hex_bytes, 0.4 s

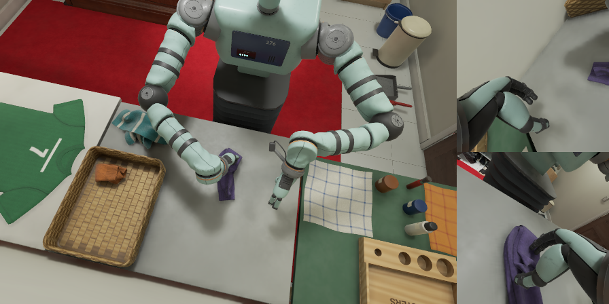R 44 850 335, 0 100 0, 71 0 70, 51, tips 13 7 104, 18 71 105, 3 71 105. L 197 771 210, 0 100 0, 34 0 94, 40, tips 12 -13 105, 18 -65 106, 3 -66 106. Base. Camera 883, 6 91 42, 100 -6 0

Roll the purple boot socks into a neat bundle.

85460E6168057F68C15F18008008008008008008008008008497F381E7FE8027E475C7FF8178007FE7F07FF7FF7E7801800800800
